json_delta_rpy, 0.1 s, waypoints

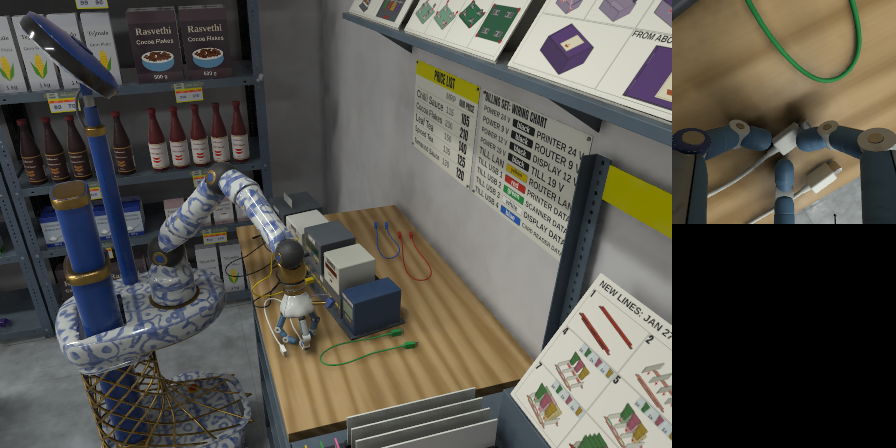R 316 -484 856, 0 -23 -97, -91 -41 10, 27, tips 0 -21 133, 18 10 132, -18 11 133. Base. Camera -64 -1529 1790, 37 80 -46, 90 -43 -2

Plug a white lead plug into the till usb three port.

{"arm": {"position": {"x": -1.4, "y": -1.6, "z": -2.5}, "rotation": {"roll": -2.8, "pitch": 1.1, "yaw": 2.9}, "grip": 0.20, "thumb": {"thumb_x": 0.0, "thumb_y": -0.1, "thumb_z": 0.3}, "index": {"index_x": 2.7, "index_y": 2.4, "index_z": 2.7}, "middle": {"middle_x": -0.1, "middle_y": 0.1, "middle_z": -0.1}}, "base": {"forward": -0.1, "left": -0.3, "turn_left": 0.0}}
